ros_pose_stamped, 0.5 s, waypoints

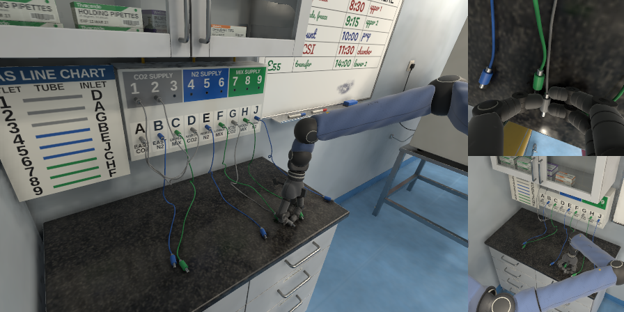R 685 -340 7, -11 17 -98, 5 -98 -17, 8, tips 0 -16 158, 15 13 160, -15 14 161. Base. Camera 367 320 644, 60 -64 -47, -70 -71 7
pose: {position: {x: 0.6853, y: -0.3405, z: 0.0065}, orientation: {x: -0.995, y: -0.027, z: 0.051, w: 0.086}}
gripper: {position: 0.0077}
thumb: {thumb_x: 0.0000, thumb_y: -0.0164, thumb_z: 0.1583}
index: {index_x: 0.0152, index_y: 0.0134, index_z: 0.1602}
middle: {middle_x: -0.0152, middle_y: 0.0144, middle_z: 0.1608}
base: {forward: 0.0000, left: 0.0000, turn_left: 0.000}

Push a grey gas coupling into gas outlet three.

pose: {position: {x: 0.6852, y: -0.3402, z: 0.0052}, orientation: {x: -0.995, y: -0.028, z: 0.053, w: 0.086}}
gripper: {position: 0.0000}
thumb: {thumb_x: 0.0000, thumb_y: -0.0098, thumb_z: 0.1540}
index: {index_x: 0.0152, index_y: 0.0083, index_z: 0.1573}
middle: {middle_x: -0.0152, middle_y: 0.0082, middle_z: 0.1577}
